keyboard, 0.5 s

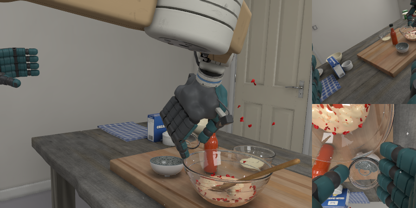R 98 218 783, -13 88 45, -93 5 -37, 49, tips 0 -39 180, 43 36 183, 14 36 183, -14 36 183, -43 36 183. L -469 71 1077, 100 7 7, 4 33 -94, 156, tips 0 97 180, 43 -93 183, 14 -93 183, -14 -93 183, -43 -93 183. Camera 412, 0 16 99, 100 -2 0

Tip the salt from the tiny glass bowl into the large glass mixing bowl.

R> a50 f45 w14 k24 q15 l16 x15 L> w1
